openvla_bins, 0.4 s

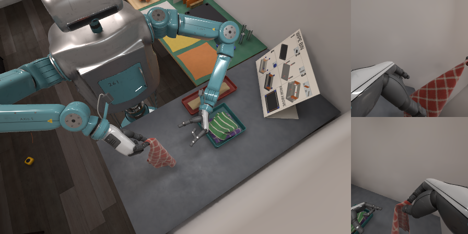R -102 83 636, 53 8 84, 51 76 -40, 0, tips 15 39 124, 16 53 125, 6 45 63. L 49 78 834, -85 52 -4, -49 -77 41, 59, tips 15 5 125, 15 -96 127, 6 -43 74. Base. Camera 1781, -5 -44 -90

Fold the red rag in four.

131 133 125 129 143 158 0 128 128 128 128 128 128 128 128 128 118 130 131 125 117 110 145 128 128 128 128 129 127 128 128 129 128 128 128
